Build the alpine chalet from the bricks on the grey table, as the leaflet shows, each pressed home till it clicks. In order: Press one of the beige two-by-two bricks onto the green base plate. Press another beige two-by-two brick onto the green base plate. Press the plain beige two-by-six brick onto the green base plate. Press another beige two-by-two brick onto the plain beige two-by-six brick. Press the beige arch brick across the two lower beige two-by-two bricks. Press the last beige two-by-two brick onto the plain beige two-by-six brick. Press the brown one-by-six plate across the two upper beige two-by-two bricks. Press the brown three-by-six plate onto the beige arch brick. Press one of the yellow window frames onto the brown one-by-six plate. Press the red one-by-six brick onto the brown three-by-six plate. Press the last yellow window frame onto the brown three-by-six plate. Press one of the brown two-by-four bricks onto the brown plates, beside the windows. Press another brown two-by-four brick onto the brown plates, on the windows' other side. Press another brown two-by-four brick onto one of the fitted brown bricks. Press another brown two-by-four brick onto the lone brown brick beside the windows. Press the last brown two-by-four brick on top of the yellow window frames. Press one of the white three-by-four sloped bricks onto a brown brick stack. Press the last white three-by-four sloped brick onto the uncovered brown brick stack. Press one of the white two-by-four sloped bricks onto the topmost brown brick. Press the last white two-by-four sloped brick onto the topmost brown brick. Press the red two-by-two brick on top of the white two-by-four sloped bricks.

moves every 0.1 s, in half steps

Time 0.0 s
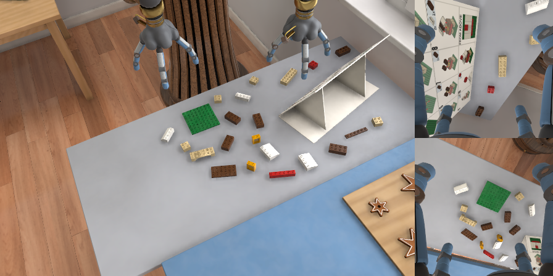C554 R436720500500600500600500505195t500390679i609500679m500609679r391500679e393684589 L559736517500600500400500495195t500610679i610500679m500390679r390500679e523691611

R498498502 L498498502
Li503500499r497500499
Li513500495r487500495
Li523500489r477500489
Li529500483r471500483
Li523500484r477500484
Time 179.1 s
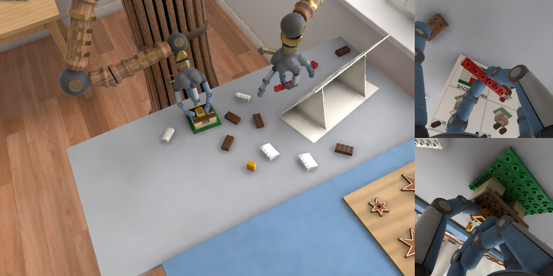C554 R459779491523577440594500535035t500472678i475500612m501527682r516500647e350723488 L549764506500600500462500593009t500519681i616500677m500491675r384500677e605663588

R498492502t500510495m502494499
R498478500502500502500t500509495m502495499
R498468500506500502500t500507496m501494499
R498468500506500502500t500506496e498502506
R496474500504500502500
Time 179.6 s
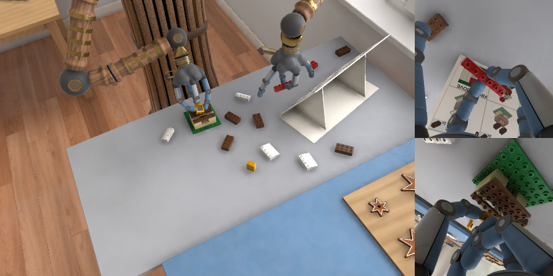C554 R459773491521579443594500535026t500481673i475500612m504527684r516500647e350723488 L549764506500600500462500593009t500519681i616500677m500491675r384500677e605663588

Rt500504497
Rt500503497
R500500502t500502497
hold
hold
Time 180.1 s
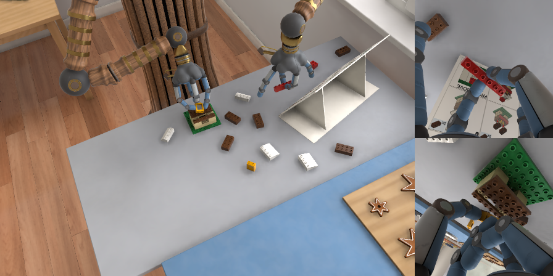C554 R459772491521580443594500535026t500481671i475500612m504527684r516500647e350723488 L549764506500600500462500593009t500519681i616500677m500491675r384500677e605663588

R496498492508500500500
R493498482518500503500
R489500466532500503500
R485500454542500503500
R481500447548500505500 Lt500482490
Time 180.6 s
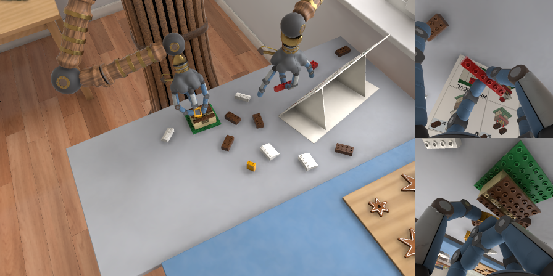C554 R457773483518592466594494534026t500481671i475500612m504527684r516500647e343720488 L549764506500600500462500593009t500519681i616500677m500491675r384500677e605663588

R481500447552500505500e480490503
R484500446552500505500e492496500
R486502446552500505500
R485508448552500503500
R484516446550500503500
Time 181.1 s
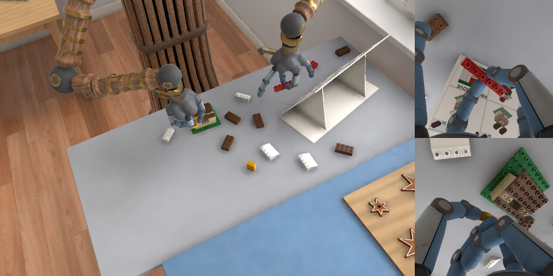C554 R453774470513598513594484528026t500481671i475500612m504527684r516500647e343718487 L549764506500600500462500593009t500519681i616500677m500491675r384500677e605663588

R482524445550500505500
R483528448550500505500
R483528448550500505500
R483528450548500503500
R487534456542500503500e559480452
